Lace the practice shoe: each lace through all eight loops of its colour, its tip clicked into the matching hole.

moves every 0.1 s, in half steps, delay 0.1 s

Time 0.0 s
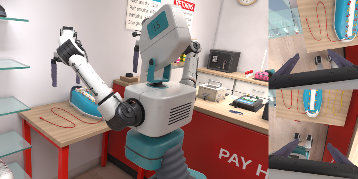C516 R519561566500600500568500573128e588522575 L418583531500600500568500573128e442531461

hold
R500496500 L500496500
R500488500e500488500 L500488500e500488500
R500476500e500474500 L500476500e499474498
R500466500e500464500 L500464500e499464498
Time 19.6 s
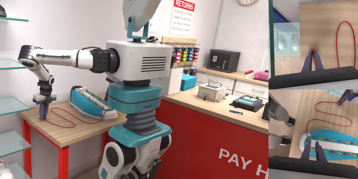C516 R466624595471595490426484566020e536524646 L372651565486598510557500582008e386543496

hold
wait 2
L507482502500508500500
L515464504501518502500
L521448504502526503500
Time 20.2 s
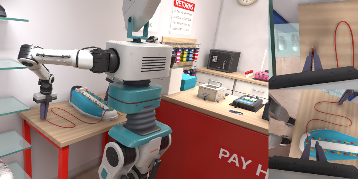C516 R466624595471595490426484566020e536524646 L373649565486598511561500579007e386542495

L524438505502532503500
L525434506502532503500
L530436507502532503500e502470476
L536440508501534504500e503468480
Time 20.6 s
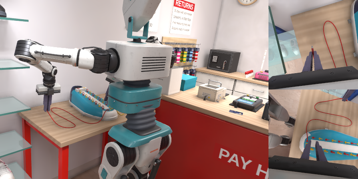C516 R466624595471595490426484566020e536524646 L378635566486598517578500563007e386537488

L543446508501534504500e503476480
L553456508502532503500e503482488
L559464509502532503500
L564476509502532503500
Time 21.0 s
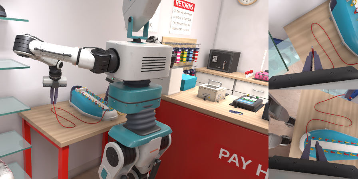C516 R466624595471595490426484566020e536524646 L389624568487597522591503541007e387531485

L569486509502532503500
L570492507502534503500
L572498509502534503500
L572502509502532503500e498494521
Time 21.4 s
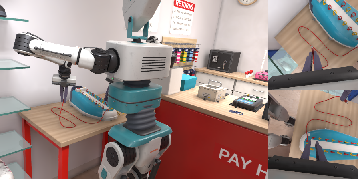C516 R466624595471595490426484566020e536524646 L404621570490596526599505516007e387530485

L570504507502532503500e500492527
L570504507504534502500
L570506507503534500500
L572504509502532503500
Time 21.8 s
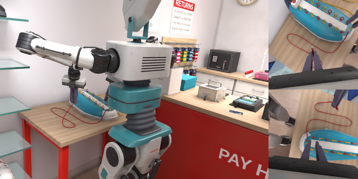C516 R466624595471595490426484566020e536524646 L420622572495595530599508491007e387529491

L572504509502532503500
L572504509502534503500
R500502500 L570506507502534503500
R497510500 L569508509502532503500e509502553
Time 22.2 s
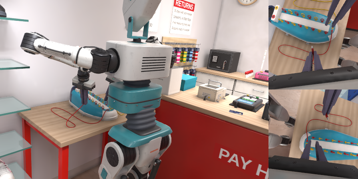C516 R466624595471595490426484566020e536524646 L436623574500595532593511466007e388530500

R493522498 L567512513504532502500e511500554
R490532497 L554528522504532502500
R489536496 L537542530502532503500
R490532497 L524544529502528503500
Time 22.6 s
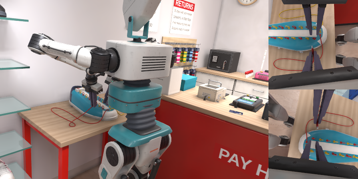C516 R464629595471595490426484566020e533527646 L449627578506594533582514444007e390531513

R493524498 L518534524501520502500
R496514498 L514522519501512502500
L514512519
L513504518
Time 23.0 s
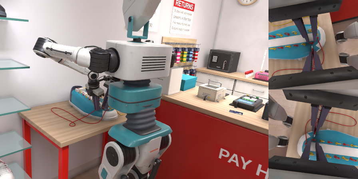C516 R463634594471595490427484566020e530531645 L453634583509594533573516434007e393535521

L512502513
L506500508
L502498503
hold
